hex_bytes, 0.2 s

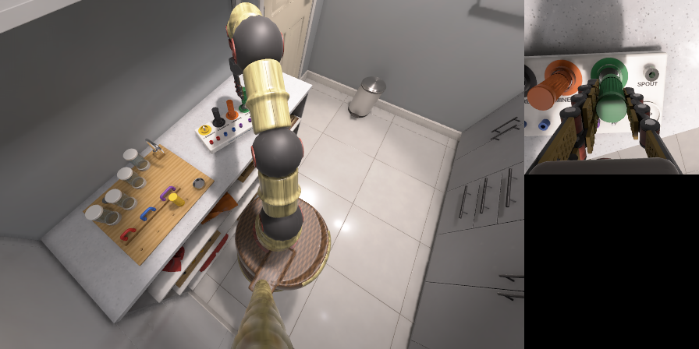R -93 650 800, 0 100 0, 79 0 61, 30. Base. Camera 795, 0 89 45, 100 0 0

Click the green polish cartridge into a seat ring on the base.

7FE7FA803800800800D4A800800800
